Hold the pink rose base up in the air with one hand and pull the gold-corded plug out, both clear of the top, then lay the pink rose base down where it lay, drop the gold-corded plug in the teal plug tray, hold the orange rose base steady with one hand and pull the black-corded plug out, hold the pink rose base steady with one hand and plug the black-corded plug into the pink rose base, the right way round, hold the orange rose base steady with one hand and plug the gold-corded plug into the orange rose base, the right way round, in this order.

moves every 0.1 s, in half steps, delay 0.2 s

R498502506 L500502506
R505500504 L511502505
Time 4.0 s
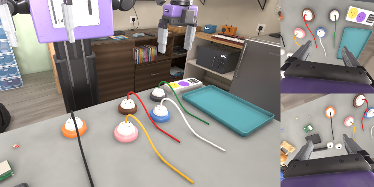C529 R452523348499600500588501547094e401449417 L531539398499600500589501546094e509448477

R507510505e487534458 L510514506e482532456
R505526504e487550458 L508530506e481546457
R504542506e487564460 L506544507e481562457
R504554506e487572458 L507556505e481570457
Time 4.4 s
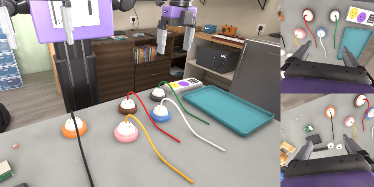C529 R451525348499600500588501547094e401449417 L530541398499600500589501546094e509448477

R504562506e487574458 L505564504e482574456
R505558504e487574458 L504562506e482572456
R503554503e487572458 L504556506e481570457
R502548505e487570460 L504550506e479568461
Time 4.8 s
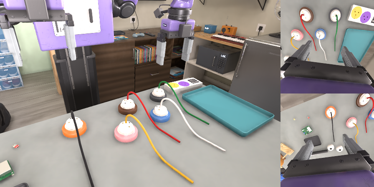C529 R451535348499600500588501547094e401457417 L530551398499600500589501546094e509456476

R502548505e487572460 L504548506e479568461
R504548506e487572460 L505550504e479570461
R505550504e487572460 L507552505e481570462
R505550504e487572460 L507554505e482570460
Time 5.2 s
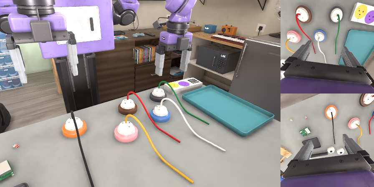C529 R451544348499600500588501547094e401466417 L530559398499600500589501546094e509465476

R504552506e488572460 L504554506e481568462
R502550505e488572462 L504554506e481568462
R502548505e488572462 L504550506e481568462
R502548505e486572462 L505550504e481568462
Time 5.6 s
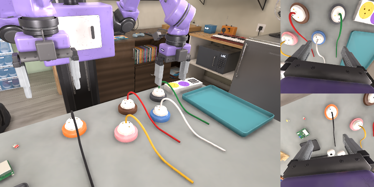C529 R451552348499600500588501547094e401475417 L530567398499600500589501546094e509475476

R504546506e486572462 L505548504e481568464
R504540506e487570464 L505542504e480566465
R503526503e487556464 L504528506e479552467
Re487540464 L504514506
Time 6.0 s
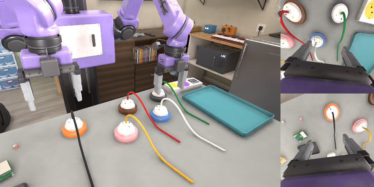C529 R451560348499600500588501547094e401484417 L530576398499600500589501546094e509484476

hold
hold
hold
R510504506502508496500 L499498502498510499500
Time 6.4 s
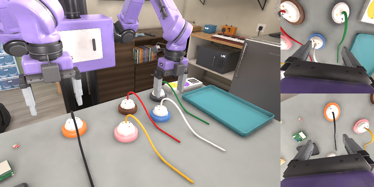C529 R451564348499600500588501547094e401489417 L530579398499600500589501546094e509488476

R516506509506518490500 L494490500498522499500
R525508513511532483500 L487480495496538498500
R530510512517542479500 L482474492496550498500
R536510513523548477500 L479470489495560496500
R538510512525550476500 L477468488495564496500
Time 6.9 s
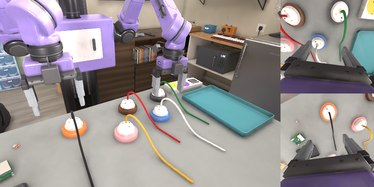C529 R453564349504600503592495538094e401490416 L529578397499600499593501536094e509488477

R540506514527552477500 L476466490495564496500
R540504514529552477500 L476466490495564496500
R540498514533550479500 L476466490496564494500
R540496514535550480500 L477466488496564494494
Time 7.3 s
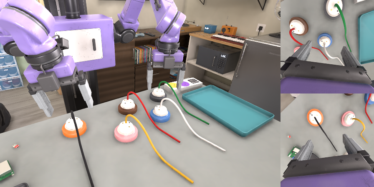C529 R459566350520597513597479507094e399491412 L524572394501600496600499499094e511487480

R540498514538548481500 L475466487496564494500
R538496514539548484500 L477466488499564493495
R539498516541546485500 L476466490499564493500
R539502516543544485500 L476468490497564492496
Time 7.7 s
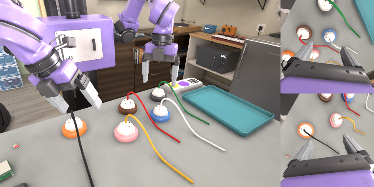C529 R465566352537590524591470472094e397494409 L519566392502600493592496460088e513487482

R537514515545542486500 L476468490497564492500
R538530514547540487500 L479468489497564492495
R538546514550538489500 L479466489499564491500
R537562515550536490500 L477466488499564491495
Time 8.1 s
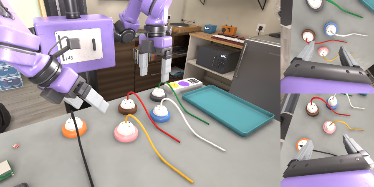C529 R472566353552579533577474441094e396497404 L514559389503600491569491428079e514487483

R539570516547532491500 L476468490498564490500
R543572522542528494500 L476468490498562490495
R542558524528518495500 L478466491498562490500
R536542524 L478466491498562488496
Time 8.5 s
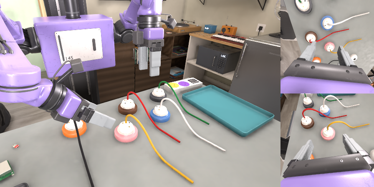C529 R478576355564564542560491421094e395505397 L509553386504599489535488407069e516488483

R523522518 L479468489498564488500
L478468491499564487500
R505502509500500500500 L479466489499562487500
L477468488497562486496e470524431
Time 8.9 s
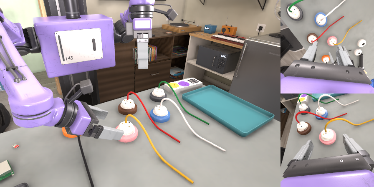C529 R484585358569557544554500416094e398511393 L504547383506599486496486401060e517489482

L477468488495562485500
L479468489494562482500
L479468489492562482500
L479466487491560479500
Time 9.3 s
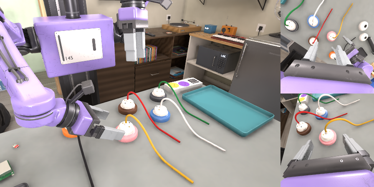C529 R484585358569557544554500416094e398511393 L499541380508598482458487410056e518490480

L479466487492560477500
L479468487492558477500
L480478485492556477500
L484490482494550478500
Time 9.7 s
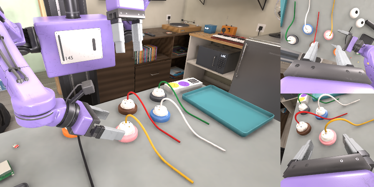C529 R484585358569558544554500416094e398511393 L494534377511596474426490433056e517491479

L494510484496536483500
L502526486
L508526492
hold
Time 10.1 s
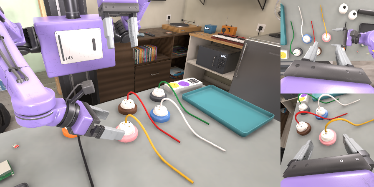C529 R484585358569558544554500416094e398511393 L490532373514593467409499459056e517491477

hold
hold
L506502507500500500500
hold
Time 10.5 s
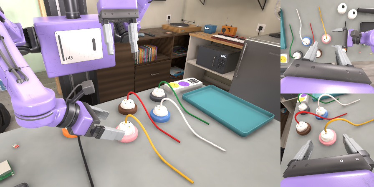C529 R484585358569558544554500416094e398511393 L491535371514593466408500462056e517492476

hold
R503500508
hold
hold
R503498508
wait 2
R514514514500502500500
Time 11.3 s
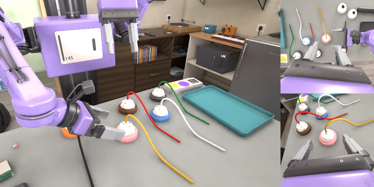C529 R484585358569558544554500416094e398511393 L491535371514593466407500462056e518492476

R527528522
R540542530
R545544532499502497500
R541540530
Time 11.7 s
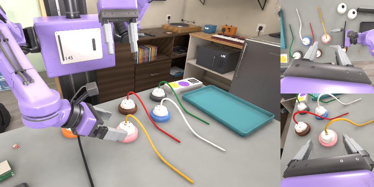C529 R487588360569558544553501415094e400512393 L490535371514593466407500462056e518492476

R534532527
R521518517500502500500
hold
hold
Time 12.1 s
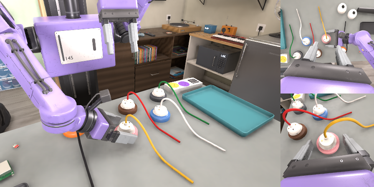C529 R494595364570557543552500415094e404516393 L491535371514593466407500462056e518492476

hold
R502500505500500500460
R502500505500500500460
R502500505500500500460
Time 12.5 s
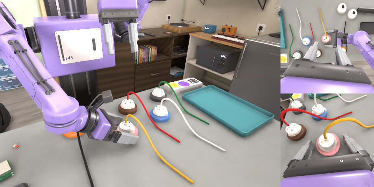C529 R494595365570557543552500415089e405516393 L490535371514593466407500462056e518492476

R502500505500500500490
R502496505500500500490
R502482505500500500490
R502464505
R502436505
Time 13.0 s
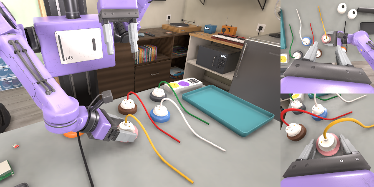C529 R494595365570558543552500415074e405516393 L491535371514593466407500462056e518492476

R502416505
R502396505
R502390505e476478505 L507506505
R502394505e477482503 L507524499498500499500
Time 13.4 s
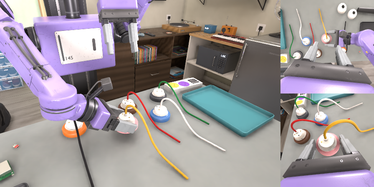C529 R494584365570558542552500414074e403511395 L491535371514593466407500462056e518492476

R502406505e479490498 L508544490
R502426505 L508554486
R502448505 L508552486498500499500
R502472505 L508536492
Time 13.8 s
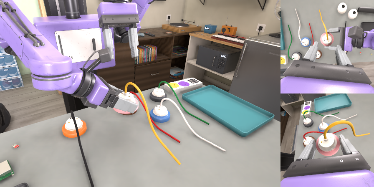C529 R494566365570558542552500414074e401503400 L491539370514593466407500462056e518493475

L506518500
hold
L506502507500500500500
R502498505
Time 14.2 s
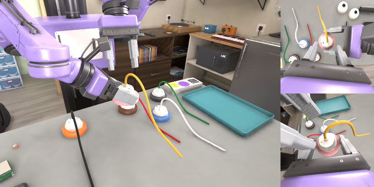C529 R494562365570558543552500415074e400501402 L491544368514593465407500463056e518495473

hold
hold
hold
L509522499498500499500
